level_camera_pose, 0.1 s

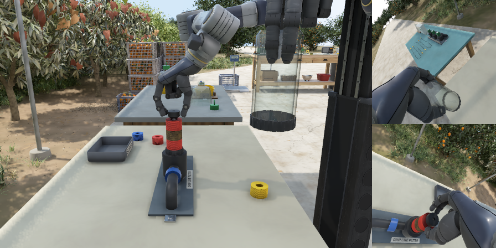R -33 172 727, 0 100 -1, -94 0 35, 37, tips 15 20 124, 24 73 125, 6 73 125, -10 40 66, -22 40 59. L 119 12 385, 0 100 0, 25 0 97, 50, tips 17 -14 124, 24 -78 125, 7 -78 125, -10 -43 56, -22 -41 51. Base. Camera 369, 0 27 96, 100 1 0
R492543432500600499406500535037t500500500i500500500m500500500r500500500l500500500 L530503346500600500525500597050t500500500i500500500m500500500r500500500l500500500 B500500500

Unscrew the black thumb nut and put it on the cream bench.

R492543432500600500433500574037l500500499 L530503346500600500525500597035t505450480i497528493m499526491r500501500
